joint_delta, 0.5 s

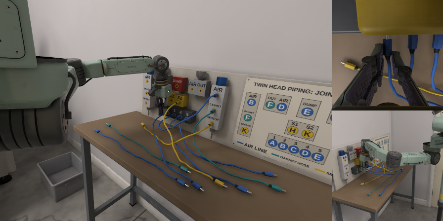R joints -64 97 81 95 -92 -88 -31, 782 139 102, 20 -1 -98, -2 -100 0, 13. Torso joints 618. Base. Camera 166 -353 353, 76 58 -29, 63 -77 8

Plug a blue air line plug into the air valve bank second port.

R510499501485505502504487 B500500500
